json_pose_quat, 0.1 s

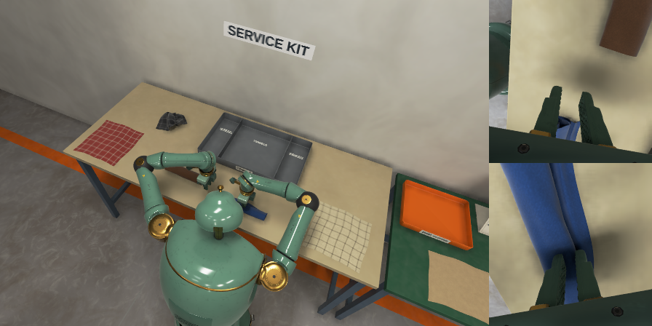R 468 2 29, -1 -1 -100, 100 -3 -1, 14. L 455 207 89, 1 1 -100, 100 -4 1, 22. Base. Camera -241 -193 1287, 59 18 -78, 37 -93 7
{"right": {"position": [0.468, 0.002, 0.029], "rotation": [0.000, -0.717, -0.697, 0.005], "gripper": 0.014}, "left": {"position": [0.455, 0.207, 0.089], "rotation": [0.000, -0.720, -0.694, -0.006], "gripper": 0.022}, "base": [0.000, 0.000, 0.000]}

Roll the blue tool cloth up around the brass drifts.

{"right": {"position": [0.476, 0.002, 0.028], "rotation": [-0.001, -0.717, -0.697, 0.003], "gripper": 0.013}}
